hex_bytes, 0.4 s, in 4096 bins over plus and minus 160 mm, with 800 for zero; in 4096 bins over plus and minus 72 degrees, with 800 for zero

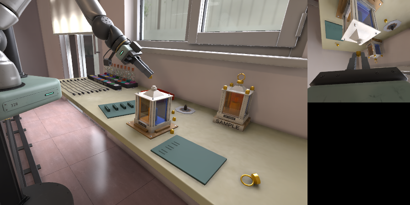R -13 99 599, 75 65 -15, 20 -1 98, 14. Base. Camera 1052, 2 33 94, 100 -5 0

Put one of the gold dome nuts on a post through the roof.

A037F67217D47FF7D1FF9800800800
